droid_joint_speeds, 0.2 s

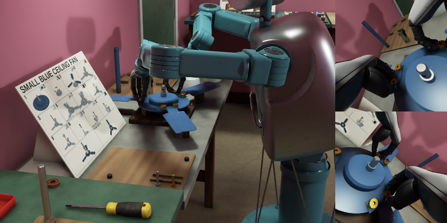R joints 122 32 -101 132 58 -88 105, 502 -88 76, -1 1 -100, 100 -4 -1, 11, tips 14 33 124, 24 59 125, 6 58 124. L joints 119 26 -101 98 77 -50 34, 608 15 75, -1 1 -100, -71 70 1, 11, tips 15 -35 124, 23 -61 125, 6 -60 125. Torso joints 96. Base. Camera 146 1512 616, 22 -91 -36, -97 -23 -2

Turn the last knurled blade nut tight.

[0.08, -0.61, -0.06, -0.41, 0.57, -0.77, 1.49, 1.00, 0.000, 0.000, 0.000, 0.000, 0.000, 0.000, 0.000, 0.000, 0.000, -0.30, 0.00, 0.34, -0.62, 1.46, 0.02, -2.81, 1.00, -0.001, 0.005, 0.005, 0.000, 0.000, 0.000, 0.000, 0.000, 0.000, 0.003, 0.000, 0.000, 0.00]
